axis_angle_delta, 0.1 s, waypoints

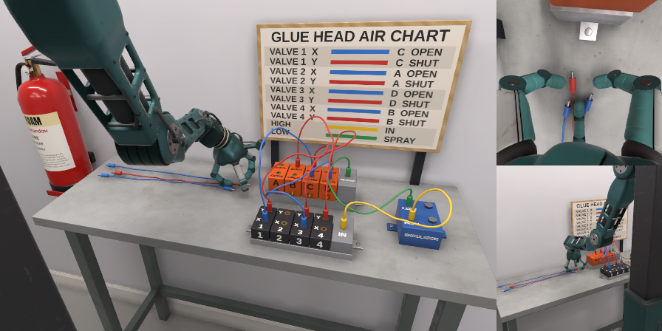R 564 24 12, 10 -20 -97, -93 33 -16, 46, tips 0 -32 136, 27 16 137, -27 16 136. Base. Camera -189 -326 534, 80 35 -48, 37 -93 -5

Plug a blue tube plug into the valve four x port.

position: 0.0 0.0 -0.4; rotation: 0.47 0.67 0.58 0.6; gripper: 4.6; thumb: 0.0 0.0 0.0; index: 0.0 0.0 0.0; middle: 0.0 0.0 0.0
base: 0.0 0.0 0.0
